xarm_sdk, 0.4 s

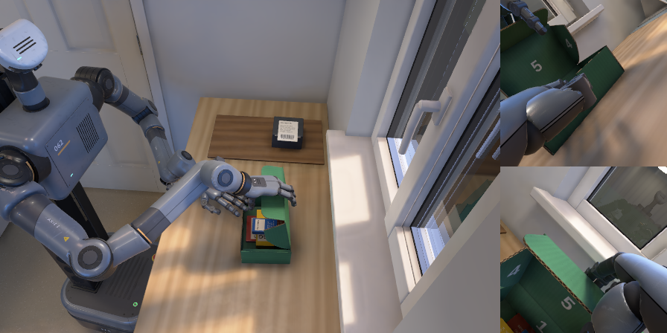R 700 15 1019, 21 9 -97, 87 43 23, 96, tips 17 -13 122, 29 107 123, 6 107 125, -18 107 121. L 525 71 830, 40 -13 -91, -86 29 -42, 43, tips 60 -91 68, 33 -143 96, 6 -158 95, -22 -149 92. Base. Camera 800 -643 1896, -16 65 -74, 97 24 0
right.set_servo_cartesian([699.9, 15.2, 1019.0, 166.7, 0.5, 116.2])
right.set_gripper_position(850)
right.move_thumb(17.4, -12.7, 121.8)
right.move_index(29.2, 107.4, 123.0)
right.move_middle(5.6, 106.9, 125.0)
right.move_ring(-18.0, 107.1, 120.8)
left.set_servo_cartesian([525.2, 71.3, 830.1, -155.4, 0.2, -108.7])
left.set_gripper_position(380)
left.move_thumb(60.3, -90.8, 68.0)
left.move_index(33.3, -142.6, 96.5)
left.move_middle(5.6, -157.7, 95.1)
left.move_ring(-22.4, -148.5, 91.7)
base.move(0.0, 0.0, 0.0)

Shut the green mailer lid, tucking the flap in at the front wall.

right.set_servo_cartesian([658.1, 5.4, 1010.6, 170.8, 0.5, 116.3])
right.set_gripper_position(849)
right.move_thumb(17.2, -13.0, 122.4)
right.move_index(29.2, 105.4, 124.0)
right.move_middle(5.6, 106.0, 124.2)
right.move_ring(-17.8, 107.1, 120.9)
left.set_servo_cartesian([523.5, 73.0, 816.4, -158.4, -0.7, -108.5])
left.set_gripper_position(250)
left.move_thumb(61.4, -90.8, 68.0)
left.move_index(33.5, -143.2, 95.9)
left.move_middle(5.6, -148.9, 105.9)
left.move_ring(-21.4, -141.1, 100.9)
base.move(0.1, 0.0, 0.0)
